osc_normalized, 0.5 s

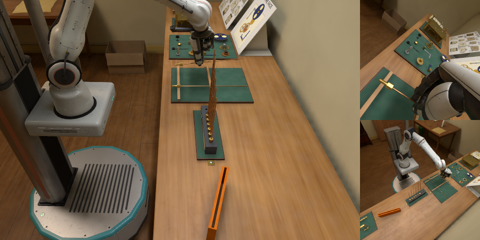R 582 296 80, 13 -10 -99, 5 99 -9, 0, tips 21 56 176, 34 76 178, 9 77 177, -14 59 80, -31 59 73. Base. Camera 497 -870 743, 0 74 -67, 100 1 1

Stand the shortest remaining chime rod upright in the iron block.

[0.055, -0.391, 0.292, -0.287, -0.382, -0.309, 1.00, 0.000, 0.000, 0.000, 0.000, 0.000, 0.000, 0.000, 0.000, 0.000, 0.000, 0.000, 0.000, 0.000, 0.000, 0.000, 0.000, 0.000, 0.000]
